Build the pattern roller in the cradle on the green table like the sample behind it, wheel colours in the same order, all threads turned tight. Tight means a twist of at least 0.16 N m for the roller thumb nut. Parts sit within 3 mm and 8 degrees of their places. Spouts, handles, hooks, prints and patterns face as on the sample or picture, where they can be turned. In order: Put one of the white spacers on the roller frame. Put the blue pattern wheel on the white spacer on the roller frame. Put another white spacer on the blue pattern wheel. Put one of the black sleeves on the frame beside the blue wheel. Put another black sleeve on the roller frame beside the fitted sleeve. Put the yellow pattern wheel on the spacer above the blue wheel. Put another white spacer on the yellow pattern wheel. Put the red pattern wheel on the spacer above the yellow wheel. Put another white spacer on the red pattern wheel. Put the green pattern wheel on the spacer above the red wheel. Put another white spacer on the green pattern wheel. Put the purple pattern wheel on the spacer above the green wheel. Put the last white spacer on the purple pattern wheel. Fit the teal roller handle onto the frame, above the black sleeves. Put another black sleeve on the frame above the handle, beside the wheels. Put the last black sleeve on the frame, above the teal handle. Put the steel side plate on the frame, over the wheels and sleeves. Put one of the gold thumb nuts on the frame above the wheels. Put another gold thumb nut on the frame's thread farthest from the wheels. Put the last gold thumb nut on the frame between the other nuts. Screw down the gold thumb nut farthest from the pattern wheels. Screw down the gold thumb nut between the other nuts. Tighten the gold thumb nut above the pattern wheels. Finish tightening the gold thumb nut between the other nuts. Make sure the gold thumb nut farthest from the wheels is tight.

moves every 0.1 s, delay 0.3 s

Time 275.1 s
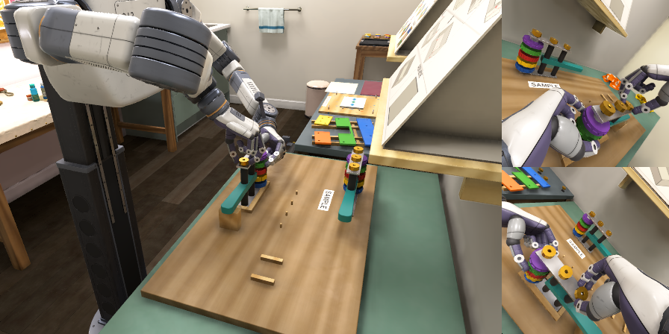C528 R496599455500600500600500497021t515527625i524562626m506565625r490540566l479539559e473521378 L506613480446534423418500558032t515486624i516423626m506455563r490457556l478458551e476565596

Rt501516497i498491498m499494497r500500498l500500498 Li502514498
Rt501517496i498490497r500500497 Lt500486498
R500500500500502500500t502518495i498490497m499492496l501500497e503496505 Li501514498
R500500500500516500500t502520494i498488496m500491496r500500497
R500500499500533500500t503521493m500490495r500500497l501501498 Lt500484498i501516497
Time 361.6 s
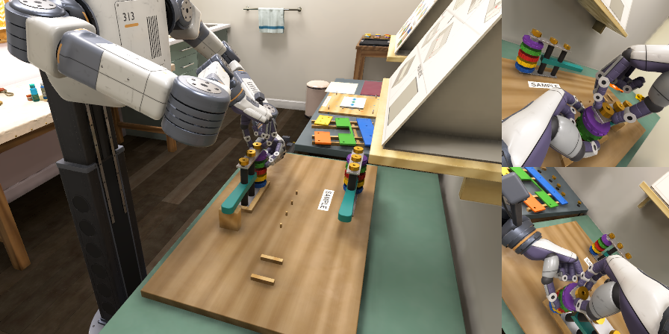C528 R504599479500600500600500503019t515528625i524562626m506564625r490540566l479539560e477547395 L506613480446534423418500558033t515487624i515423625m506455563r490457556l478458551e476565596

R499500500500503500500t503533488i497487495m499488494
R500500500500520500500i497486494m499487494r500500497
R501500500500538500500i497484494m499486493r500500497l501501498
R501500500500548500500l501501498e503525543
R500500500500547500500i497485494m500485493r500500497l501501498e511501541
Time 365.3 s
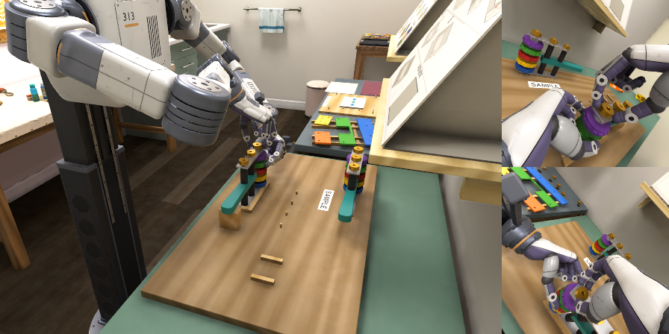C528 R505599479500600500600500503022t515528624i524566625m507564625r490541566l478539559e478547395 L506613480446534423418500558033t515486625i515423625m506455563r490457556l478458551e476565596

Ri500496500
Ri500495500
Rt501510498i499496498m499495498r500500499
Rt502521494i498492496m499490496r500500497l501501498
Rt502525492i497490495m499488495
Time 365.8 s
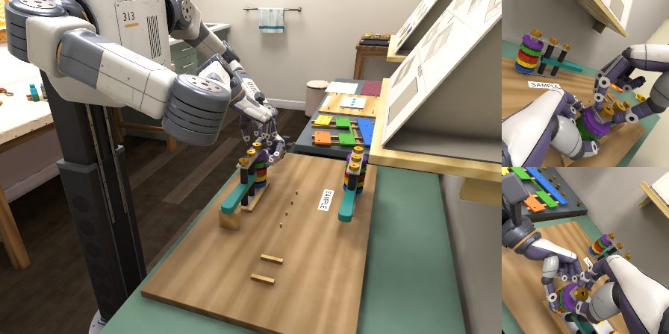C528 R505599479500600500600500503021t515526624i524561625m507565625r490541566l478539559e478547395 L506613480446534423418500558033t515486625i515423625m506455563r490457556l478458551e476565596

R500500500500509500500t502518495i498491497m500491497r500500497l501501497
R500500500500528500500r500500497
R500500500500543500500t502519494i498490497m500490496l500500498
R500501499500549500500t504522492i498489496m499488495r500500497l500500498e505520543
R500500499500542500500t506526490i497487495m499485494l500500498e511496536
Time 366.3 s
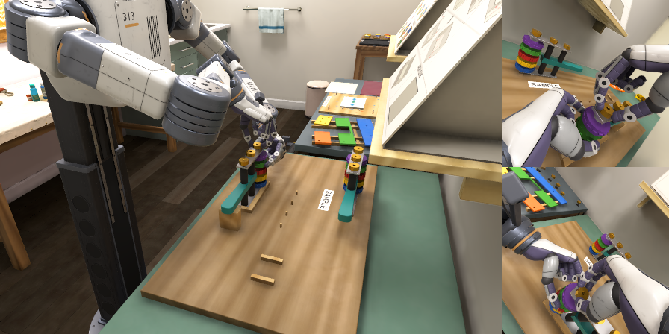C528 R504599479500600500600500499016t515530624i524559625m506563624r490541563l479540557e478547396 L506613480446534423418500558033t515486625i515423625m506455563r490457556l478458551e476565596

R499500499499525500500t507525490i497488495r500500497l500501498e511485521
Rt508525491l500501498
Rr499501498l500501498
hold
Rt511525491l500501498
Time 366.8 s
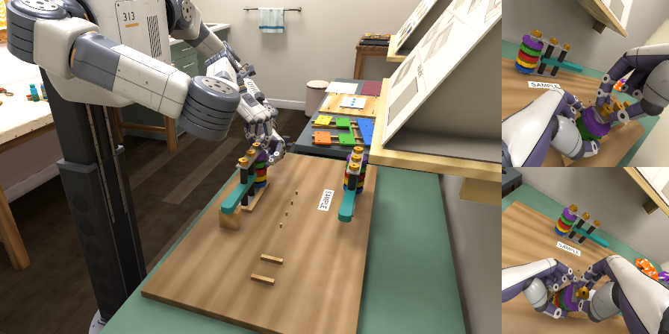C528 R505599480500600501580500439015t512531623i524558625m506563625r491540559l479540554e481551413 L506613480446534423418500558033t515486625i515423626m506455563r490457556l478458551e476565596

Rt515524490i498490496r500501499
hold
Rt512524490m500487494
Rt509523491i497487495
hold
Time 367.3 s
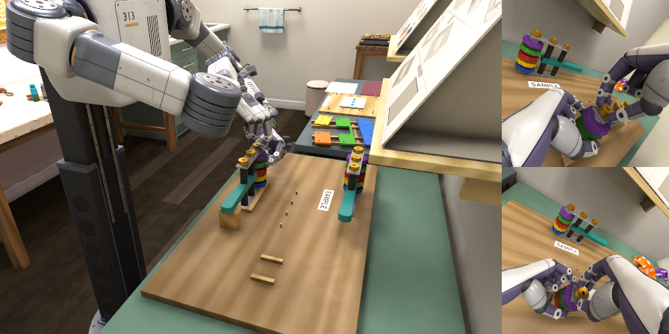C528 R505599479500600500578500437015t515530624i524559625m506562625r490541557l478542551e482550413 L506613480446534423418500558033t515486625i515423625m506455563r490457556l478458551e476565596

Rt507523491m500488495
hold
hold
hold
Rt508514495i498492497m500493497
Rt502502500i500499500m500499500
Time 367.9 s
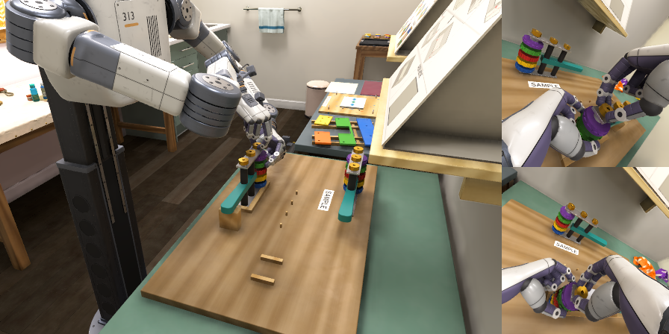C528 R504599479500600500578500437015t521531623i525560625m506562625r490542556l478542551e481550413 L506613480446534423418500558033t515486625i515423625m506455563r490457556l478458551e476565596

Rt500498500i500502500m500502500
Rt499496500i500504500m500503500
Rt498495500i500507500m500505500r500500501l500499501
Rt496495500i499508500m500505500r500499502
Rt496498500i499505500r500499506l501498505
Rt496499500i499501500m500501500r500499504l500499504
R501500500500493500500r500499503l501499506
R500500500500475500500r500500502e494504478
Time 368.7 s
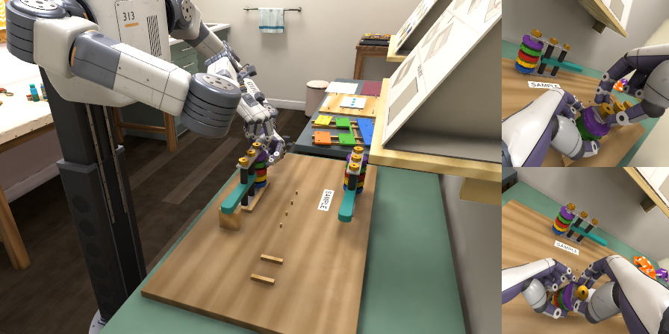C528 R504599479500600500578500437027t519525624i525567625m507568625r490542557l478541551e482550413 L506613480446534423418500558033t515486625i515423625m506455563r490457556l478458551e476565596

R500500499500458500500t499500501r500500502l501499503
R500500498500450500500r500500502l500500502e489492454
R500499499500456499500r500500502
R500500501501474499500r500500502l500500501
R501500502501491500500r500500502
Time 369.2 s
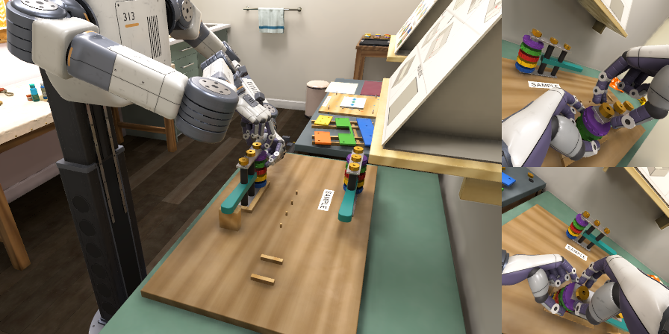C528 R504599480499600500593500463029t516524624i524568625m507569625r490541563l479539558e480550406 L506613480446534423418500558033t515486625i515423625m506455563r490457556l478458551e476565596

hold
hold
hold
hold
hold
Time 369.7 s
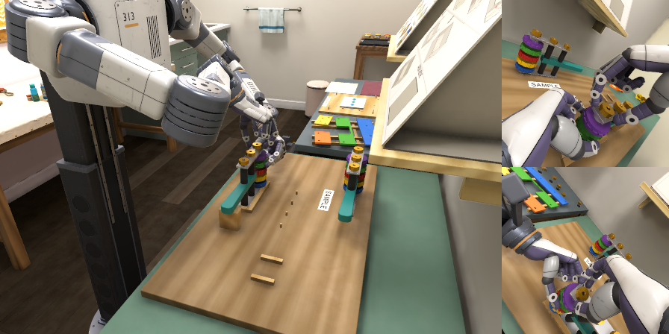C528 R505599480500600500600500503029t515524625i524568625m507569625r490540566l479539560e477547395 L506613481446534423418500558033t515486625i515423625m506455563r490457556l478458551e476565596

Rt500506500i500495500m500495500
hold
Rt500506500i500495500m500495500
Rt500501499i500495500m500495500
Ri500495500m499500500
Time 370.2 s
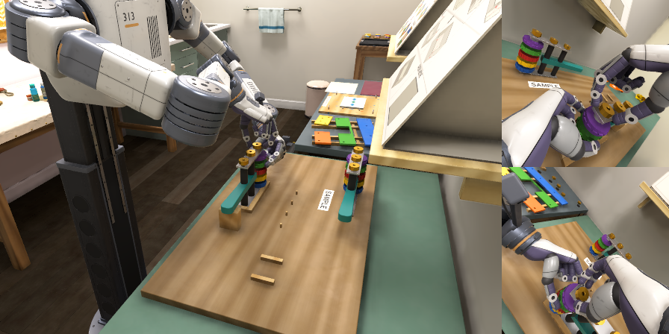C528 R505599480500600500600500503024t515527625i524566625m507567625r490540566l479539560e477547395 L506613480446534423418500558033t515486625i515423625m506455563r490457556l478458551e476565596

Ri500495500
Rt500501500i500494500
Rt501509498i499497498m500495498
Rt501517495i498494497m500491497r500500497l500500497
Rt501515496m500493498l501500497
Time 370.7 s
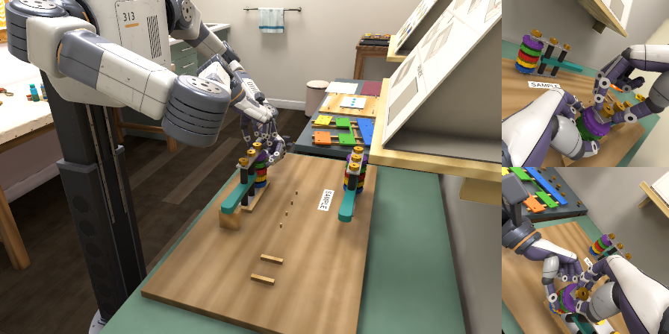C528 R505599480500600500600500503020t515527624i524560626m506565625r490540566l479539560e477547395 L506613480446534423418500558033t515486625i515423625m506455563r490457556l478458551e476565596

R500500500500507500500t501516496i498493498m500493498r500500497
R500500499500525500500t502518494i498491497m500491496r500500497l501501497
R500500499500542500500t502520494i498490497m500490496r500500497
R500500499499550500500t504522492i498489496m500488495e505521545
R499500499499544500500t507526490i497488495m499486494r500500497l500500498e512495538
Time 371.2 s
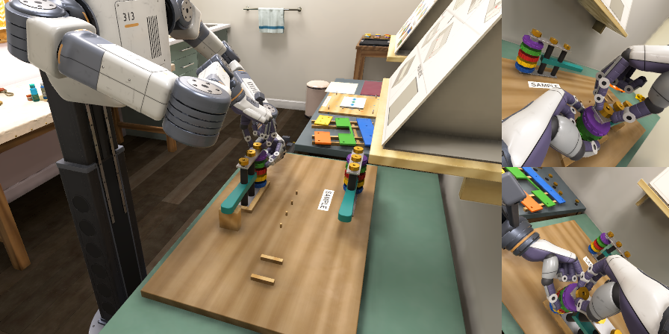C528 R505599480500600500600500496016t514530624i524559625m506563625r490540563l479539557e478548396 L506613480446534423418500558033t515486625i515423625m506455563r490457556l478458551e476565596

R499500498499526500500t509528489i497488495m499485493l500500498e512484522
R499499497499510500500t511527489m499484493r500501497l500500498
R499499497l500501498
Rt508526490
R499500497t506524491m499483493r499501499
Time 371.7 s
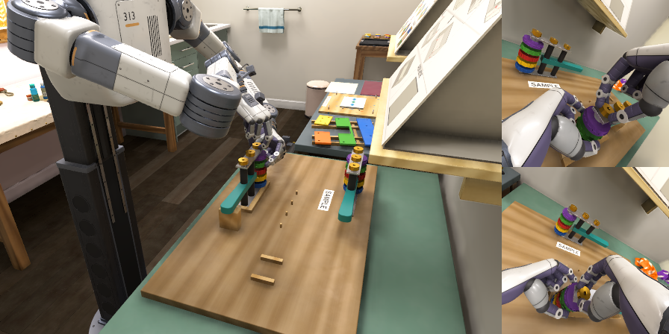C528 R505599480501600500578500437014t510531623i524557625m506564625r490540559l479540553e481551413 L506613480445534423419500558033t515486625i515423626m506455563r490457556l478458551e476565596

Rt512523491
hold
hold
Rt506513493
Rt506510494 Lt501480497i501513498
Rm499493496 Lt501477496i501515497
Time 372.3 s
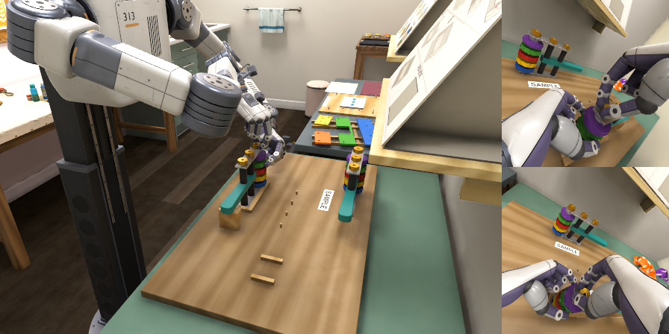C528 R505599480501600500577499437000t528542620i523553623m506559624r490542557l479541552e482551413 L505613480445534424419500558033t515488625i516425625m506455563r490457556l478458551e476565596

Rt501505497 Lt501478497
Lt501479497i501513497
Rt499502499 Lt501480498i500512498
Rm500495497 Lt501481498i500511498
Li500510498
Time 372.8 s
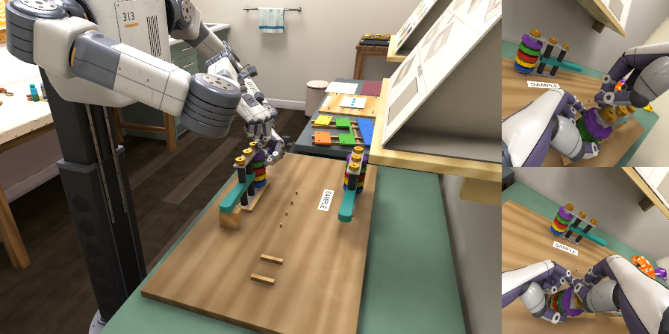C528 R505599479501600499577499436000t535553614i522551622m505552621r490542557l478541552e482551413 L505613480445534424419500558034t515489625i516426625m506455563r490457556l478458551e476565596

Lt501482498
hold
Rt500501500i500497499m500497498
Ri500499500m500499500
Rt500499500i500502500m500502500
Rt500497500i500503500m500503500
Rt498491502i500507500m500507500r500500501l500500501 Lt501481498i500511498
Rt491482507i501513501m500512501r500498503 Lt502480497i501512497
Rt487480509i501515502m501513503r500499506l500498505 Lt501482498i501512498
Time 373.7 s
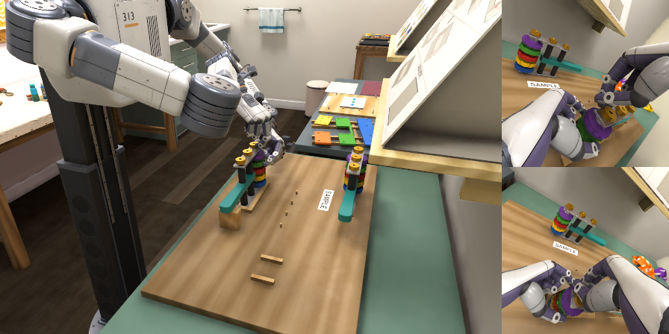C528 R505599479501600499577499436000t535553615i522552623m505554622r490542557l478541552e482551413 L505613480445534424419500558034t515489625i516426625m506455563r490457556l478458551e476565596

Rt487482507i501514502m501512503l500499503
Rt491486504i501506501m501504501r500500503
Rt488489502i500499501m500499501r500500502l500500502
R500500500500494500500t493496501m500497500r500500502
R500500500500476501500t496499500i500497500r500500502e494503479 Lt500486498
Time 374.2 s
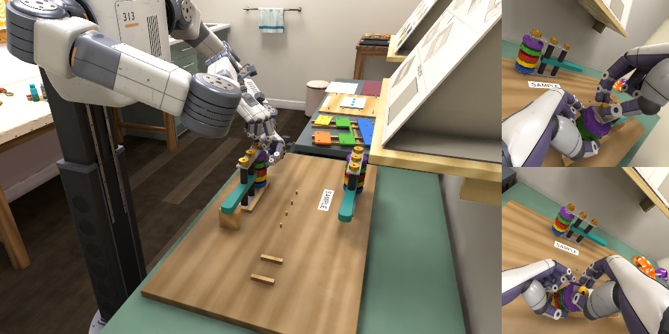C528 R505599479500600500577500437022t525532623i523570625m506570625r490540562l478540555e482551413 L506613480446534423418500558032t516486625i515423625m506455563r490457556l478458551e476565596

R500500499500459500500r500500502l501500502
R500500498501450500500r500500502e489492454
R500500499501455500500 Li501514498
R500499500500472500500l500500501
R501499502
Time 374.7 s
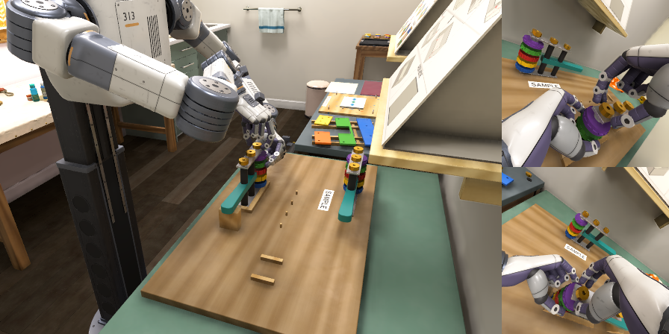C528 R505599480500600500592500462029t515524624i524569625m506569625r490540565l478540558e480550406 L506613480446534423418500558032t516486625i515423625m506455563r490457556l478458551e476565596

hold
hold
hold
hold
hold
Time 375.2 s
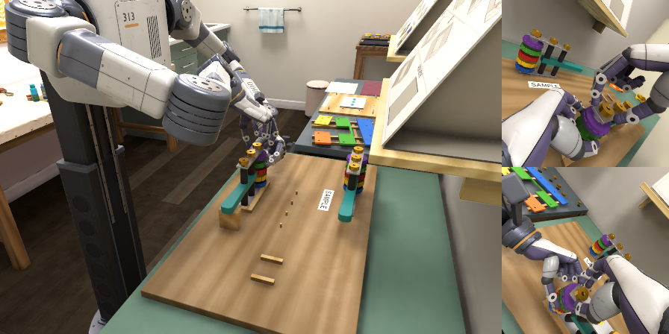C528 R505599479500600499600500503029t515524624i524568625m506569625r490540566l478540559e478546395 L506613480446534423418500558032t515486624i515423625m506455563r490457556l478458551e476565596

hold
Rt500505500i500495500m500495500
hold
Ri500495500m500495500
Rt500499500i500495500m500495500
Rt500499500i500495500m500495500
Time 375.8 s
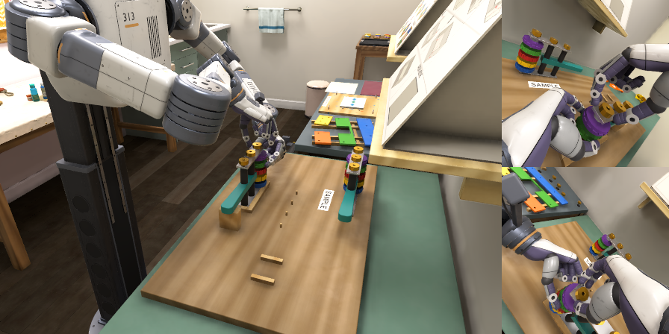C528 R505599480500600500600500503028t515525624i524568625m506568625r490540566l478540559e478547395 L506613480446534423418500558032t515486624i515423625m506455563r490457556l478458551e476565596

Ri500495500m500500499
Ri500495500
Rt501508498i499497499m500495498
Rt502519495i498493497m500490497r500500497l501500498
Ri498492496
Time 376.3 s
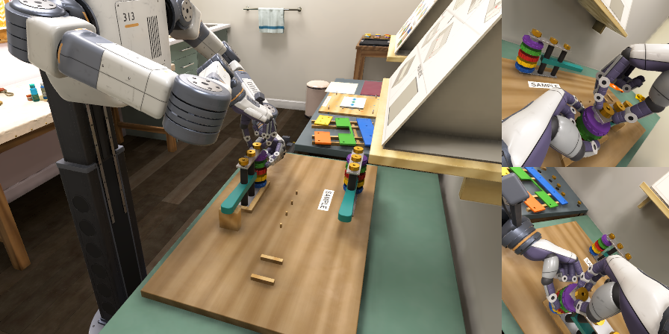C528 R505599480500600500600500503020t515526625i524560626m506562626r490540566l478540559e478546395 L506613480446534423418500558032t515486624i515423625m506455563r490457556l478458551e476565596

R499500500500506500500t502520494i498490496m499490496r500500497l501500497
R499500499500524500500m499489496r500500497
R500501499500540500500t501520493l501500498 Lt499486498
R500501499500549500500t503523492i498489496m499486494r500500497l500500498e503524543
R499501499500546500500t506526490i498488495m499484492r500500497l500500498e510500539
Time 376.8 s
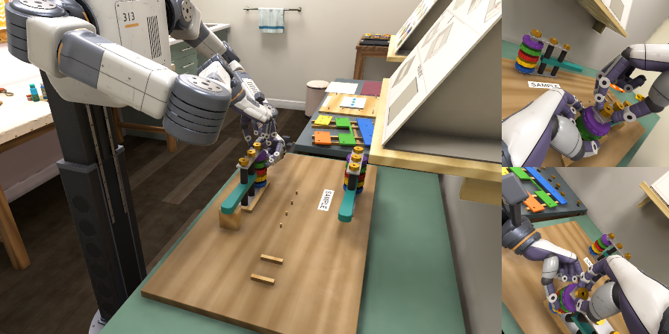C528 R505599480500600500600500502016t516529624i523559625m507561625r490540564l479540557e478547396 L506613480446534423418500558032t515486624i515423625m506455563r490457556l478458551e476565596

R498500498499529500500t508527490m499482492l500500498e511487524
R499500498499512500500t509528490r500501497l500501498
Rt511528489i498490496l500501498
hold
Rt512528489m497482491r500501499l500501499
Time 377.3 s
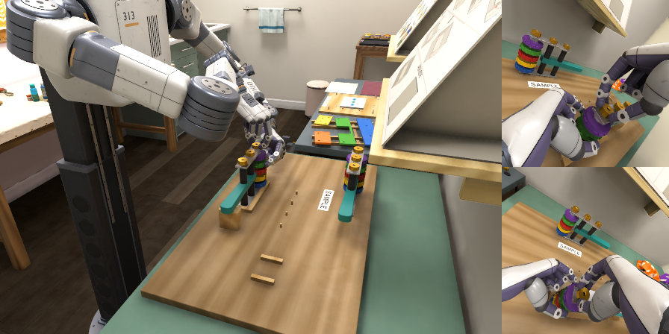C528 R505599480500600500579500439014t510530624i523556624m508563625r490540559l479540554e481551412 L506613480445534423419500558033t515486624i515423625m506455563r490457556l478458551e476565596

Rt516527489m497486494
hold
hold
Rt511526489 Lt499487499i501513498
Rt510525490i497488495
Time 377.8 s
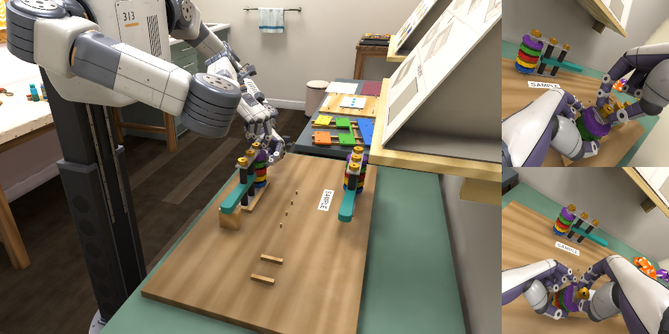C528 R505599480500600500578500437015t512530624i524557624m508563625r490541557l478541552e481551413 L506613480446534423418500558033t515486624i515423625m506455563r490457556l478458551e476565596

Rt509525490m499486494
Rt501510496i499494497m500492497
Rt509499499 Lt501482498i501511498
Lt501478497i501513498
Rt506500499 Lt501477496i501514497
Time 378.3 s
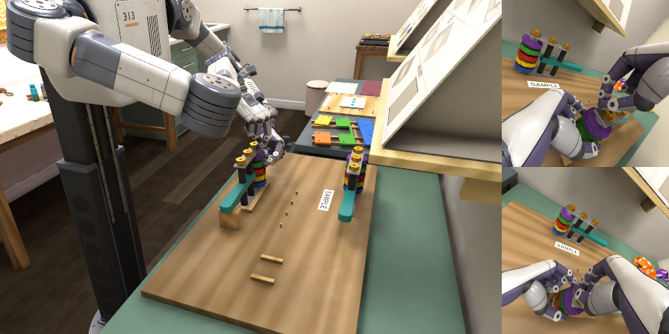C528 R505599480500600500578500437000t528548618i522552623m506556623r490542557l478541552e481551413 L505613480445534424419500558034t514489625i516426625m506455563r490457556l478458551e476565596

Lt501478497
Lt501479497i501513497
Lt501482498i501511498
Ri500498499m500497499 Lt501485498i500508498
Ri500499500m500499500 Li500508499
Rt500499500i500501500m500501500
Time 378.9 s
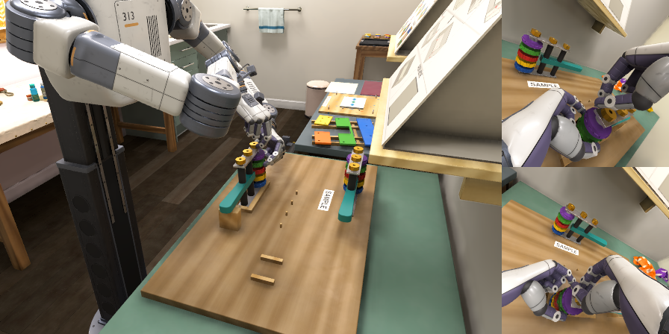C528 R505599479500600500578500437000t536547617i522552622m507556623r490542557l478541552e481551413 L505613480445534424419500558034t514489625i516426625m506455563r490457556l478458551e476565596

Rt500496500i500504500m500503499 Lt502477497i501513498
Rt499493501i500506500m500506499 Li501515497
Rt491486505i501512501m500510500r500499504l501498503 Lt501481498i501514497
Rt488485507i500513502m499510501 Lt501483498i501513497
Rt488486506i500513502m499508501l500498505 Lt500485498i501512498
Rt488491503i500507502m499502501r500500505l500499504 Lt500486498
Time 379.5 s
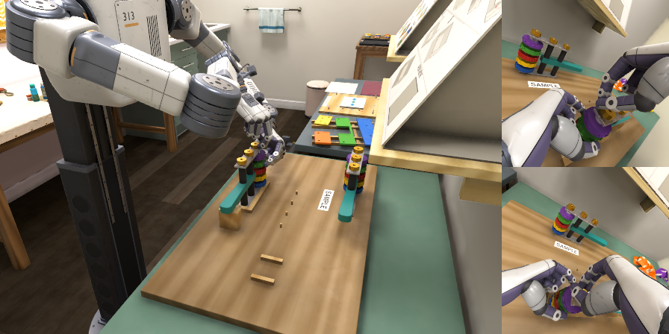C528 R505599479500600500578500437000t536544617i523557623m507562624r490542557l478541552e481551413 L506613480446534423419500558033t515487624i516425626m506455563r490457556l478458551e476565596

Rt491495501i500501501m500498501 Lt500484498i501514498
R501500500500496500500i500497500r500500504 Li501515498
R500500500500479500500t497499500l501500502e495503482 Li501516497
R500500499500460500500e492498465
R500500498500451500500t499499500 Lt500485498i501515497
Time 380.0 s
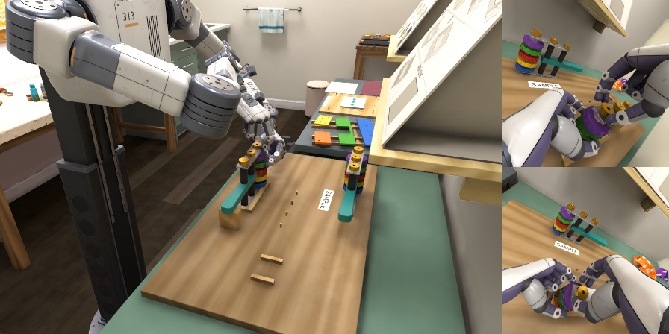C528 R504599479500600500578500437030t519526624i524572626m506571625r490540564l478539557e481551413 L506613480446534423418500558033t515486625i515423625m506455563r490457556l478458551e476565596

R500500499500453500500e490487457
R500499501501470500500 Lt500486498i502513498
hold
hold
R501500501
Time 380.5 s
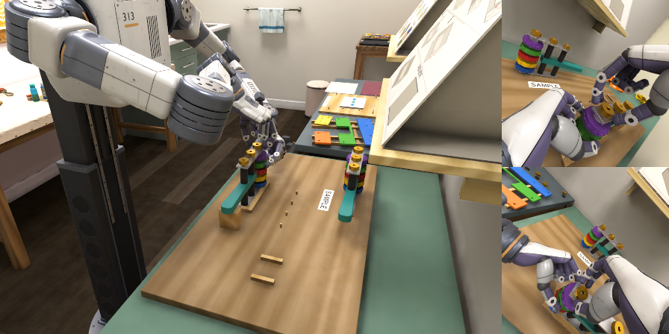C528 R504599479500600499600500493028t516525624i523569625m507569625r490540566l479539559e478548398 L506613480446534423418500558032t515486625i514423625m506455563r490457556l478458551e476565596

Lt500484498i501516497
Lt500483498
Rm500498500
Rt499504500i500496500m500495500 Lt501484498
Rm500495500 Li502515498
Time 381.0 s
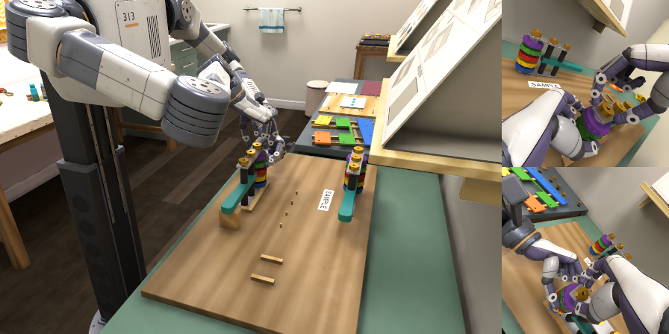C528 R505599480500600500600500503029t516525624i523569625m507569625r490540566l479539559e477547395 L506613480446534423418500558032t515486624i515423625m506455563r490457556l478458551e476565596

Ri500496500m500494500 Lt501485498
Rt500501500i500495500m500494499 Lt500486498i502514498
Rt500498500m500499499
Ri500495500
Ri500495500
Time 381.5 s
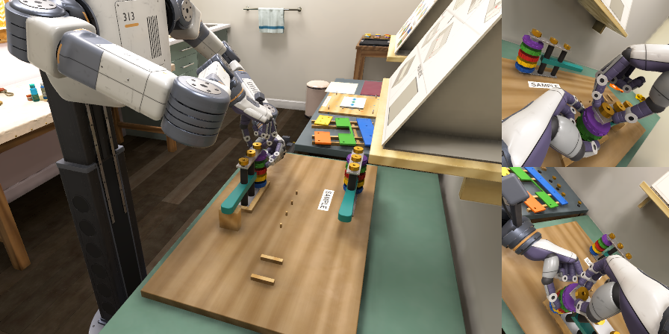C528 R505599480500600500600500503022t515527624i523565625m507564626r490540566l479539559e477547395 L506613480446534423418500558032t515486624i515423625m506455563r490457556l478458551e476565596

Ri500495500
Rt501507499i500498499m499497499 Lt500485498i501515497
Rt501514497i499495498m499493498r500500497l500500498
Rt501514497
Rt501513496i498493497m500493497l501500497
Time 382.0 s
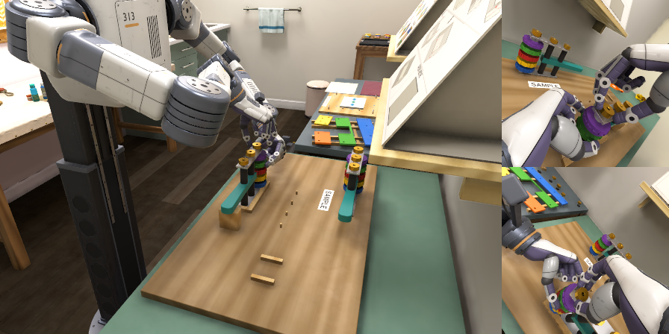C528 R505599480500600500600500503021t515526624i524560626m507564625r490540566l479539559e477547395 L506613480446534423418500558033t515486624i515423625m506455563r490457556l478458551e476565596

R500500500500512500500t502515496i498492497m500492497r500500497l501501497
R500500499500532500500t502518494i498490496m500490496
R500500500499545500500t503519494r500500497l500500498e505523541
R499500499499549500500t505522493i498489496m499488495r500500497l500500498e508512544 Lt501483498i502516498
R499500498499540500500t508526490i497488495m499485493l500500498e512492534
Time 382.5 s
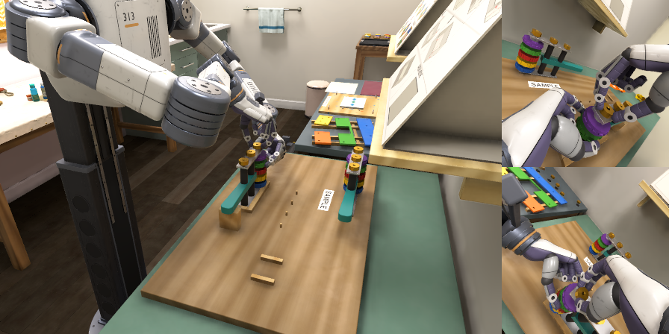C528 R505599480500600501600500498017t514529624i524559625m506563625r490540562l479539556e477548396 L506613480446534423418500558033t515486624i515423625m506455563r490457556l478458551e476565596

R499500497499521500500r500501497l500501498 Lt500483498
Ri498491496l500501498 Lt500484498i501515497
Rt508524491m498484492r499501498 Lt500487498i501513497
Lt499489499i500511498
Rt514524491r499501499l500501499 Lt499490499i500510499
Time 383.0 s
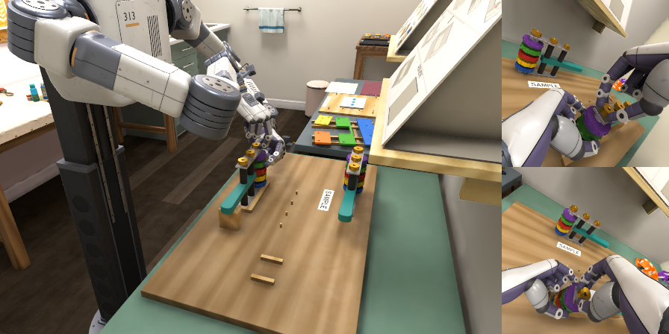C528 R505599480500600500578500438014t511531623i523556624m507564625r491540558l479540553e481551413 L506613481445534423419500558032t515486625i516423626m506455563r490457556l478458551e476565596

Rt515524491 Lt500485498i501514498
Lt500482497i502516497
Rt511523491i498492497m499485493
Rt503504498i499495498m500493497 Lt500483498i501512498
Rt506506496m500492496 Lt501482498i500512498
